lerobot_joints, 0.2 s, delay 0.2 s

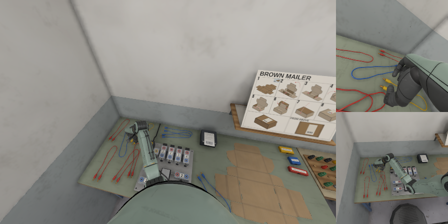R joints -26 18 88 20 -76 -27, 570 340 81, -6 3 -100, 58 82 -1, 18, tips 22 29 129, 23 80 131, 8 53 90, -14 48 80. Torso joints 771. Base. Head 7 46. Camera 110 9 893, 69 8 -72, 11 -99 0
{"j1.pos": -26.3, "j2.pos": 18.3, "j3.pos": 87.9, "j4.pos": 19.8, "j5.pos": -75.6, "j6.pos": -26.7, "grip.pos": 16, "thumb_x.pos": 21.7, "thumb_y.pos": 29.3, "thumb_z.pos": 129.1, "index_x.pos": 22.9, "index_y.pos": 80.2, "index_z.pos": 130.7, "middle_x.pos": 7.7, "middle_y.pos": 52.6, "middle_z.pos": 89.6, "ring_x.pos": -13.6, "ring_y.pos": 48.4, "ring_z.pos": 79.7, "t1.pos": 771.3, "forward.pos": 0.0, "left.pos": 0.0, "turn_left.pos": 0.0, "pan.pos": 6.6, "tilt.pos": 45.9}

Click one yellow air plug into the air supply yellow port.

{"j1.pos": -23.8, "j2.pos": 18.0, "j3.pos": 84.8, "j4.pos": 24.1, "j5.pos": -74.0, "j6.pos": -34.4, "grip.pos": 13, "thumb_x.pos": 22.3, "thumb_y.pos": 31.5, "thumb_z.pos": 127.9, "index_x.pos": 23.0, "index_y.pos": 78.7, "index_z.pos": 130.5, "middle_x.pos": 7.7, "middle_y.pos": 52.1, "middle_z.pos": 89.8, "ring_x.pos": -13.1, "ring_y.pos": 48.4, "ring_z.pos": 79.9, "t1.pos": 771.3, "forward.pos": 0.0, "left.pos": 0.0, "turn_left.pos": 0.0, "pan.pos": 6.6, "tilt.pos": 46.0}
